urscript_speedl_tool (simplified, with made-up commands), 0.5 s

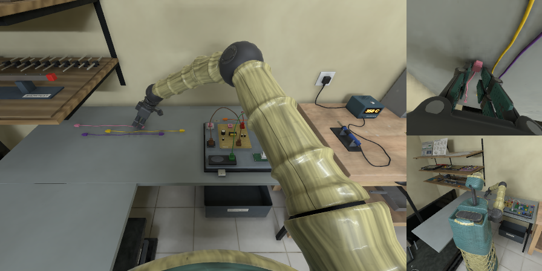R -352 605 762, -56 83 6, -11 0 -99, 24. Base. Head -12 42. Camera 1495, 0 67 74, 100 0 0

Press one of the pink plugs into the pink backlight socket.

speedl(in_tool([0.000, 0.000, 0.000, 0.00, 0.00, 0.00]), a=5)
rq_move(253)
set_base([0.000, 0.000, 0.000])
set_head([0.00, 0.00])
